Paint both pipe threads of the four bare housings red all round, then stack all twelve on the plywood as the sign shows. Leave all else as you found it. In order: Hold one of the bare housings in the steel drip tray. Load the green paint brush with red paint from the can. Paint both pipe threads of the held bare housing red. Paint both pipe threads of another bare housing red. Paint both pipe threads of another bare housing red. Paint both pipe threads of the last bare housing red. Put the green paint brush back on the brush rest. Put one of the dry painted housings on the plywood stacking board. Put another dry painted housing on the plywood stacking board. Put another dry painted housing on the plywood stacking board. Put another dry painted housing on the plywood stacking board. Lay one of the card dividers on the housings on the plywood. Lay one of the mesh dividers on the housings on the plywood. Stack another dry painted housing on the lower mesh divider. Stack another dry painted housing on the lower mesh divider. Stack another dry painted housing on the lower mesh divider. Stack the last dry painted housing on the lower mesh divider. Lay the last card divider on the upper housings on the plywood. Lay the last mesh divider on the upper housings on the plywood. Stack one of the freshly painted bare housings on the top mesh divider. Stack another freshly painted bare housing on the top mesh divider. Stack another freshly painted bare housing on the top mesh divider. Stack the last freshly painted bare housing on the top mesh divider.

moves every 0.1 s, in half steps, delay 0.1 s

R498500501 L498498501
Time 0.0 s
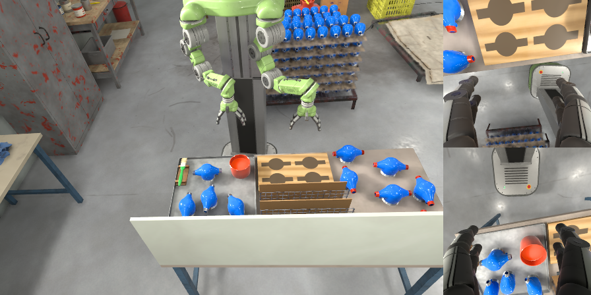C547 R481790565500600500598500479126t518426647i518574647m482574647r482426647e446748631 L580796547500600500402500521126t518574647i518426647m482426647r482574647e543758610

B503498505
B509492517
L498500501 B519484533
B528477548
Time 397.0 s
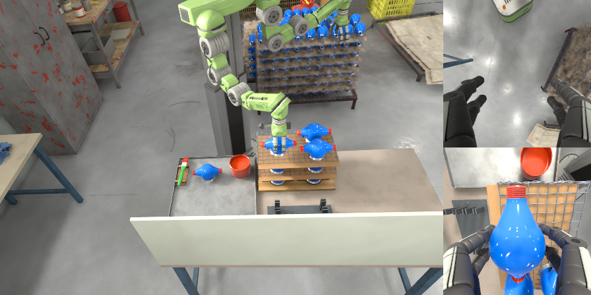C547 R538775498500600500505500600069t519458646i518543646m482543646r482458646e496739557 L657757700500600499480501598111t518564647i518436646m482436647r482564647e588717676

hold
hold
hold
hold
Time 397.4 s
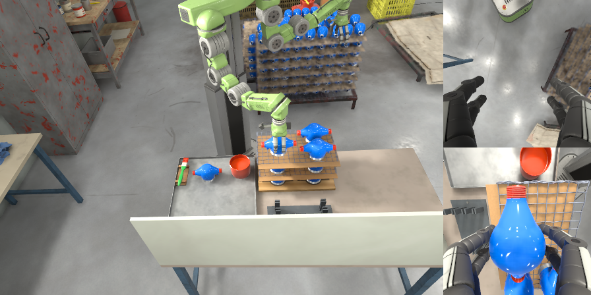C547 R538775498500600501506499600069t519458646i518543646m482543646r482458646e496739557 L657757700500600499480501598111t518564647i518436646m482436647r482564647e588717676

R493496500
hold
R496494501
Re494458512
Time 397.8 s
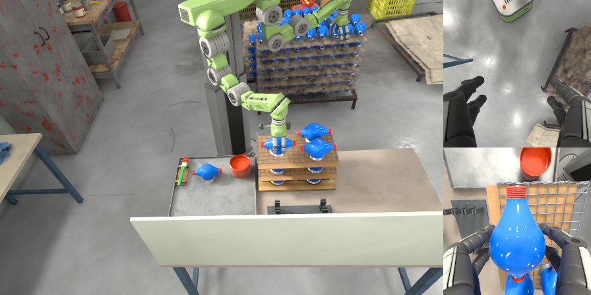C547 R537775498500600501506499600069t519458646i518543646m482543646r482458646e495739557 L657757700500600499480501598111t518564647i518436646m482436647r482564647e588717676

hold
R498498501
R497508502i501447480m501447480r501554478
R496522501497498500500i501447480m501447480r501554478e498514504
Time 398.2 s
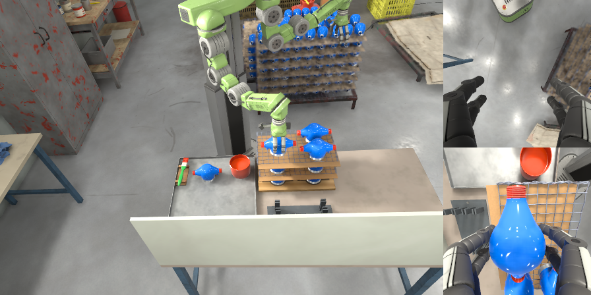C547 R538775498500600501506499600069t519458646i518543646m482543646r482458646e495740557 L657757700500600499480501598111t518564647i518436646m482436647r482564647e588717676

R496534501i501447480m501447480r501554478e494516509
R498540501i501447480m501447480r501554478e496516508
R498532501i501447480m501447480r501554478
R496522501i501447480m501447480r501554478
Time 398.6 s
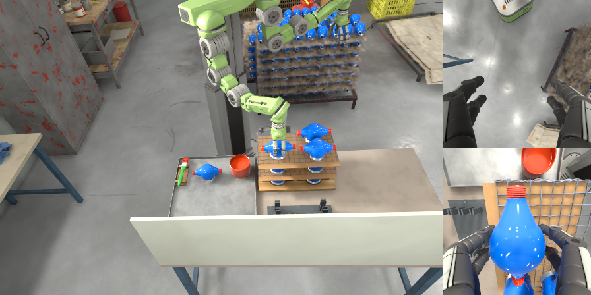C547 R537783498500600500505500600069t519458646i518543646m482543646r482458646e494744559 L657757700500600499480501598111t518564647i518436646m482436647r482564647e588717676

R497506500i501447480m501447480r501554478
Ri501447480m501447480r501554478
Ri501447480m501447480r501554478
Ri501447480m501447480r501554478
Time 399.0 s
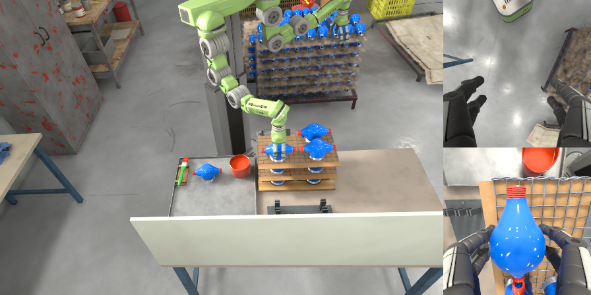C547 R537785498500600500505500600069t519458646i518543646m482543646r482458646e494744559 L657757700500600499480501598111t518564647i518436646m482436647r482564647e588717676

R496500501500500500500t499526494i501458488m501458488r501543487
R496498501t500509500i500485499m500485499r500516499
R497496502t500499500i500500501m500500501r500499500
R496490501t500499500i500501500m500501500r500499500
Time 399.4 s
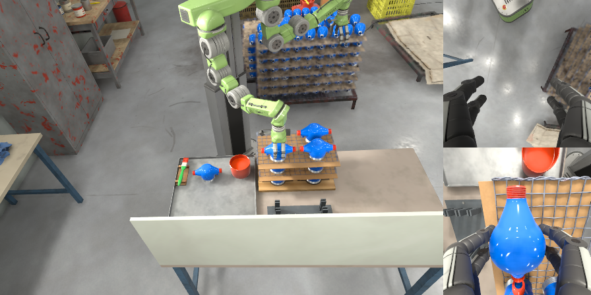C547 R537785498500600499505501600071t519457646i518544647m482544647r482457647e494744559 L657757700500600499480501598111t518564647i518436646m482436647r482564647e588717676

R497482500t500499500i500501500m500501500r500499500
R496472501t500499500i500502500m500502500r500499500
R494464502t500495500i500505500m500504500r500495500e502470499 Le502502499
R488460501500506500500t500488500i500511500m500511500r500489500
